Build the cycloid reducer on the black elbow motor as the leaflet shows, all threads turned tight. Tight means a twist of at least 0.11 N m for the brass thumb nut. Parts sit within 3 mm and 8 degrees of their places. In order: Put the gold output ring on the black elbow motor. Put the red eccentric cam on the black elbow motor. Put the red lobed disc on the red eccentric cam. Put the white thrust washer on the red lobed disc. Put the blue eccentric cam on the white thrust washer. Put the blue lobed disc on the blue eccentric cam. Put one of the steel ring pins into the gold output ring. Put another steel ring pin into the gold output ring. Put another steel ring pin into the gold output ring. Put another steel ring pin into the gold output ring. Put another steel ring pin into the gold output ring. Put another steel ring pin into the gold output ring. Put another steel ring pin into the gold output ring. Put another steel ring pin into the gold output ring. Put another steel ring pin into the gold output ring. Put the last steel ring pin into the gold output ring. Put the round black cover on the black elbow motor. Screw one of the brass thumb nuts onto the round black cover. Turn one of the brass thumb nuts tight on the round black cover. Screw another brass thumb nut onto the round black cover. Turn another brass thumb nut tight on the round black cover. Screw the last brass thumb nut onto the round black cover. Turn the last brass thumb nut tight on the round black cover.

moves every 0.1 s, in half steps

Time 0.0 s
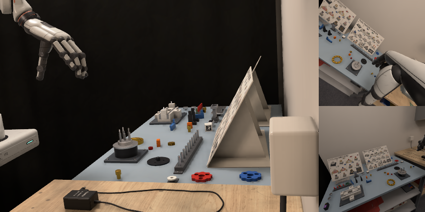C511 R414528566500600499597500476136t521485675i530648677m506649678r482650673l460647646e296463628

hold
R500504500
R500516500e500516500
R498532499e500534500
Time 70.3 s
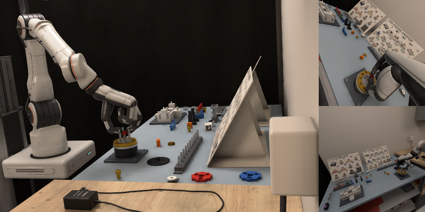C511 R462587570503600500597497523002t526549654i526582657m509564589r486561580l469560572e374484635

hold
R501502498
R500498500
R500496500
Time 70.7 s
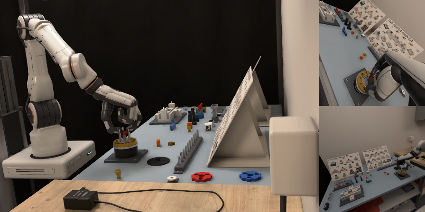C511 R462587570503600500597497523002t526549655i526582657m509564589r486561580l469560572e373484635

R500492500
R500490500
R500490500t499509496i502491496
hold
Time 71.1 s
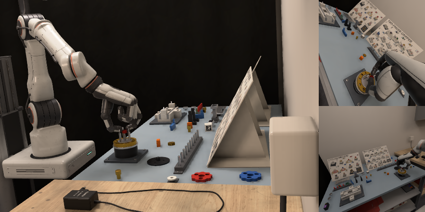C511 R462585571503600500597497523002t525549655i526582657m509564589r486561580l469560572e373484635

hold
hold
R499472497500504500500
R499444497500514500500
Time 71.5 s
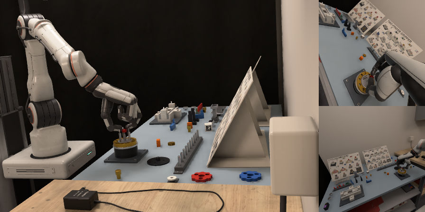C511 R462583570503600500598497522002t525549655i526582657m509564589r486561580l469560572e372484636

R500424500500530500500
R501422503500542500500
R499422502500546500500
R499424502499546502500
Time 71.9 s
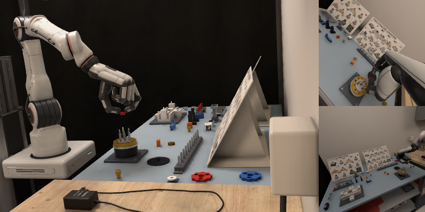C511 R462567570504600500600496494002t524549655i526582657m509564589r486561580l469560572e364485647

R499428502499544502500
R500432500498540499500
R500432500498540499500
R502434501499540502500
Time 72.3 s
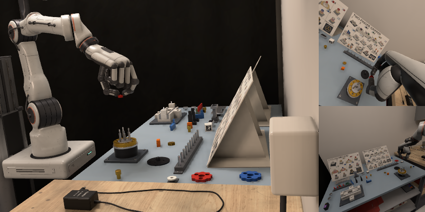C511 R462551570504600498592496462002t524549655i526582657m509564589r486561580l469560572e356487654

R502436501499540502500
R501442503499540502500
R502450505500542500500
R505456504499544502500
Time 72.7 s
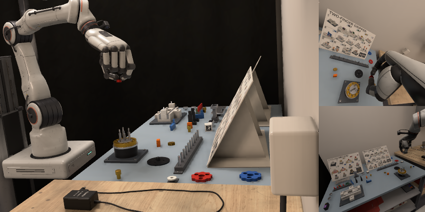C511 R462538571503600498576496435002t524549655i526582657m509564589r486561580l469560572e351488653

R507466505499546502500
R508476506499550502500
R509490508501556503500
R515506511501560503500
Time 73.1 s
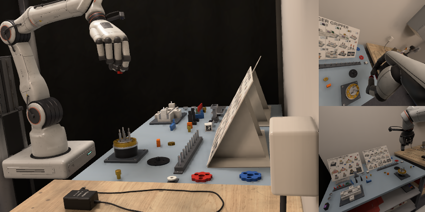C511 R463532572503600497546496411002t524549655i526582657m509564589r486561580l469560572e351487647

R518532514498564504500
R523554518500570504500
R525582522501572503500
R527602523501572503500
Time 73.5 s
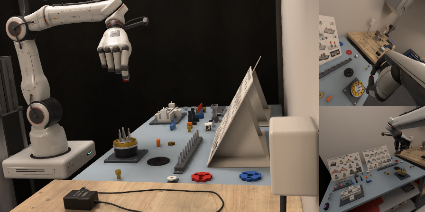C511 R468543576502600496495496400002t524549655i526582657m509564589r486561580l469560572e364485639

R527612523502570505500
R527612523502570505500
R525614524503570503500
R524614525503570503500
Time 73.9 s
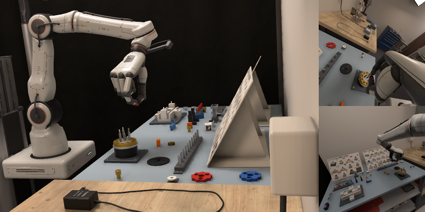C511 R474566581499600495445496417002t524549655i526582657m509564589r486561580l469560572e389486633

R524614525504570502500
R525612524504568502500
R523610523504570502500t502510496i501492496
R520606519503566499500
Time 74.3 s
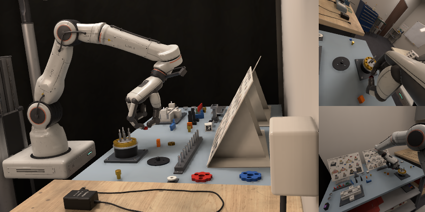C511 R480590586496600497410495457002t524549655i526582657m509564589r486561580l469560572e414495628

R511592511503552499500
R503574508503538497500
R498538504503520497500
R497512501
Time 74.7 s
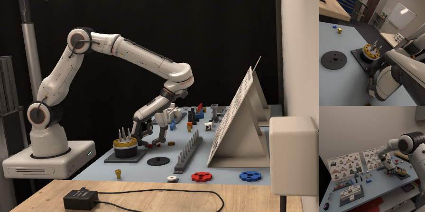C511 R482606588496600498401496485002t524549655i526582657m509564589r486561580l469560572e425503623

hold
Rt501507497i501494497
R498500499503498499500t501504498i500497498
R498502499l501500501
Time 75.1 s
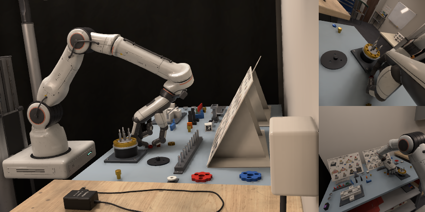C511 R482606588497600499401496485002t524549655i526582657m509564589r486561580l469560572e425503623

R497504501m500500501
R497506501
R497504501
R498502499
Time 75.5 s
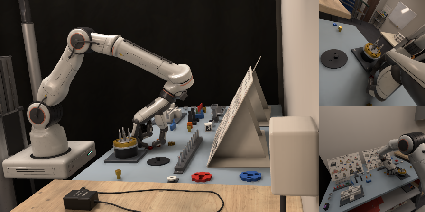C511 R482607588497600499401497485002t525549655i526582657m509564590r486561580l469560573e425503623

hold
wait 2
R497500501t500503498m500499501r500499501l501499501
R497502501i500498499m500499502r500499502l501499502
Rt500502499m500499503r500499503l501499503
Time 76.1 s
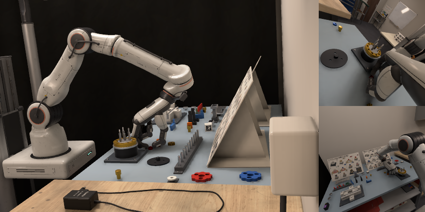C511 R482608588497600500401497485002t524549655i526582657m509563591r486560581l469559573e425503623

Rm500499504r500499503l501499503
Rr500499503l500499503
Rm500500503
Ri500499499m500500501
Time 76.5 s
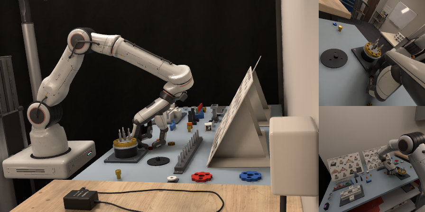C511 R482608588497600500401497485001t524549655i526582657m509562595r486559585l469557577e425503623

Rt500501500i500499500m500500499r500500499l501500499
Rt500499500i500501500
Rt500498500
Rt500497500i500503500
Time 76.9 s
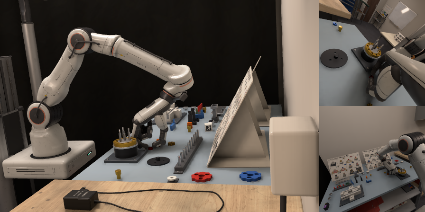C511 R482608588497600500401497485002t524549655i526583657m509562594r486559584l470557576e425503623

Rt500495500i499506500m500500503r500499503l500500502
Rt500497500m500500507r500499506l500499505
Rm500500508r500499507l500499505
Rm500500507r500499506l501499505
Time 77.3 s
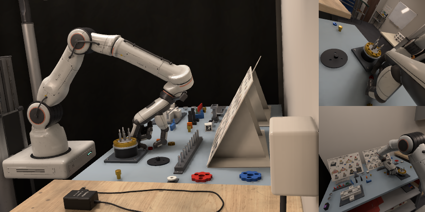C511 R482608588497600500401497485009t524545655i525589657m509562600r486558589l469556580e425503623

Rm500500503l501499503
Rm499500503r500499502l500500502
R498498499l500500502
R498494499
R498482499m500500501
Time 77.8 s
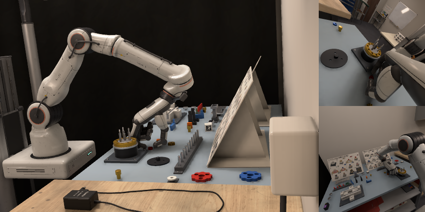C511 R482608588497600500401497485009t524545655i525589657m509562605r486557593l470556584e425503623

R498470499
R497466501
R500468500
R500480500
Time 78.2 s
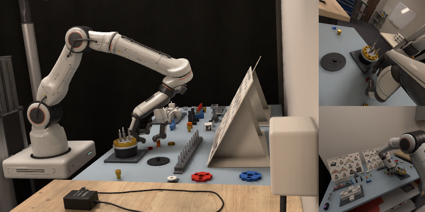C511 R482601588497600500401497484009t524545655i525589657m509561605r486557593l470556585e423501623

hold
hold
hold
R496474500
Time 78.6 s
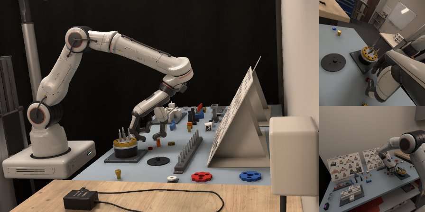C511 R482600588497600500401497485009t524545655i525589657m509561605r486557593l470556585e423501623

R489448504500502500500
R467442521
R440452538500504500500
R421466551
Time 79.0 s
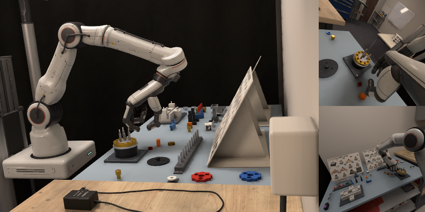C511 R475590592497600500401497486009t524545655i525589657m509561605r486557593l470556585e414495626

R413480556499504502500
R413492556
R419502552501504503500
R441522536
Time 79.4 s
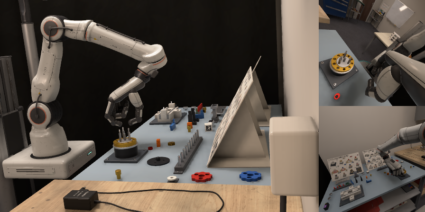C511 R457588604498600499401498488009t524545655i525589657m509561605r486557593l470556585e396488632

R471540518
R489532506
hold
hold
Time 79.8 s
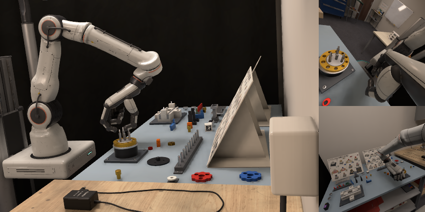C511 R454594606497600499401497489009t524545655i525589657m509561605r486557593l470556585e396487632

hold
R522500483
R549500467
R571500452501498503500
